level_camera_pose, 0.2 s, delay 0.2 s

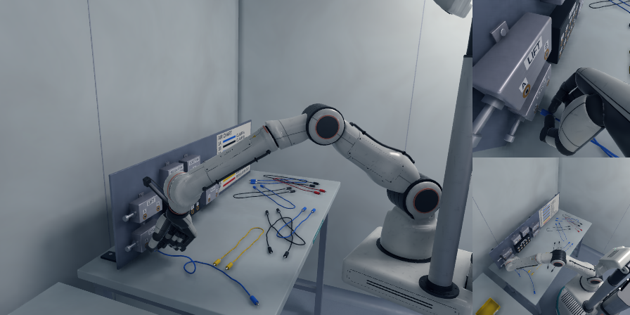R -252 585 1030, -54 84 -10, 33 32 89, 0, tips 27 51 155, 27 78 157, 9 64 89, -15 62 79, -32 59 72. Base. Camera 1471, 0 26 97, 100 -1 0
R437646508446584490533532589000t500500500i500500500m500500500r500500500l500500500 B500500500

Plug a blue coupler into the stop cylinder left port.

R436646508446584490533532589000t501510495i501493496r500500501l501500500
